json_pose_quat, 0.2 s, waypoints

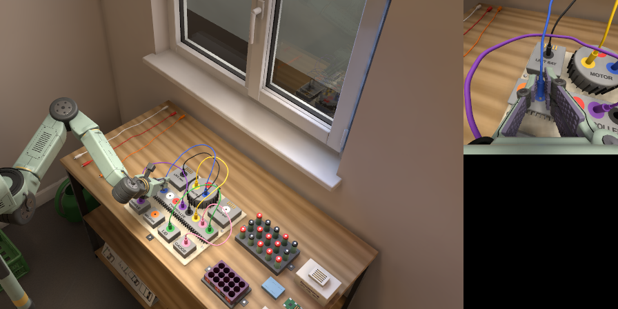R 713 -129 877, 76 22 -61, 28 -96 0, 12. Base. Camera 74 -1058 2170, 52 47 -71, 71 -71 4
{"arm": {"position": [0.713, -0.129, 0.877], "rotation": [0.063, -0.888, -0.127, -0.438], "gripper": 0.012}, "base": [0.000, 0.000, 0.000]}

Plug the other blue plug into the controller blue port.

{"arm": {"position": [0.734, -0.122, 0.870], "rotation": [0.061, -0.889, -0.127, -0.435], "gripper": 0.010}}
